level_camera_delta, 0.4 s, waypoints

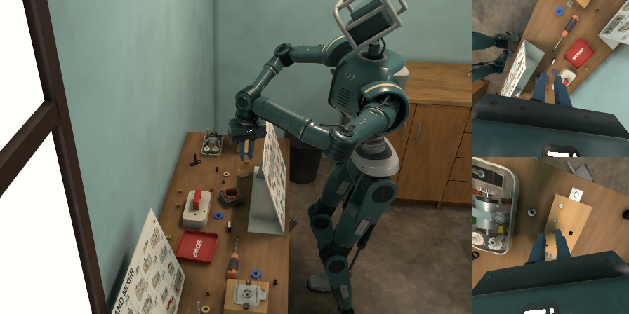R 43 1230 1929, -6 99 14, 90 -1 43, 20. L 49 904 1331, 0 100 1, -97 0 -26, 16. Base. Camera 1275, 1 56 83, 100 -2 0

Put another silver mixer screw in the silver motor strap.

R499517500500498500500 L500500500 B500500500
